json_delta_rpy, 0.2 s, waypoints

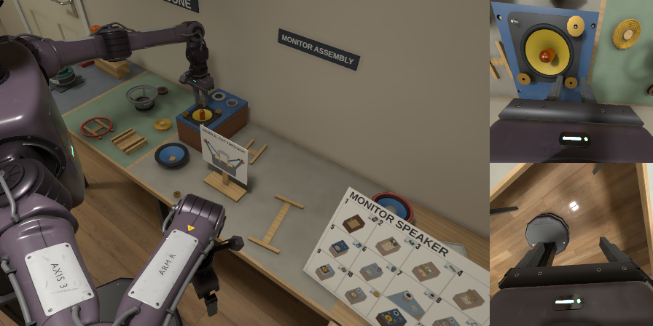R 302 -312 193, 0 0 -100, 0 -100 0, 110. L 597 432 148, 0 0 -100, -42 91 0, 32. Base. Camera 213 -673 979, 33 62 -71, 89 -45 2

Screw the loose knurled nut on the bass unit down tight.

{"right": {"position": {"x": 0.0, "y": -0.1, "z": -0.1}}, "left": {"position": {"x": 0.3, "y": -0.3, "z": 0.3}, "rotation": {"roll": 0.0, "pitch": 0.1, "yaw": 26.8}, "grip": 0.12}, "base": {"forward": 0.1, "left": 0.0, "turn_left": 0.0}}
